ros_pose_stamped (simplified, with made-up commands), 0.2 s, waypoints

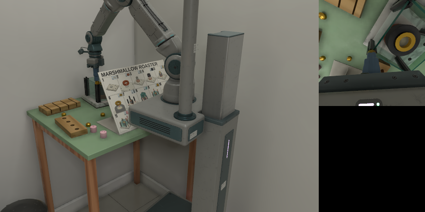R 582 43 164, 0 0 -100, 41 -91 0, 0. Base. Camera -640 1029 617, 57 -73 -37, -78 -62 2
pose: {position: {x: 0.5817, y: 0.0425, z: 0.1643}, orientation: {x: 0.978, y: 0.209, z: 0.000, w: 0.001}}
gripper: {position: 0.0000}
base: {forward: 0.0000, left: 0.0000, turn_left: 0.000}

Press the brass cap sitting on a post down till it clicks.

pose: {position: {x: 0.5814, y: 0.0423, z: 0.1630}, orientation: {x: 0.978, y: 0.209, z: -0.001, w: 0.001}}
gripper: {position: 0.0005}
base: {forward: -0.0001, left: 0.0000, turn_left: 0.000}
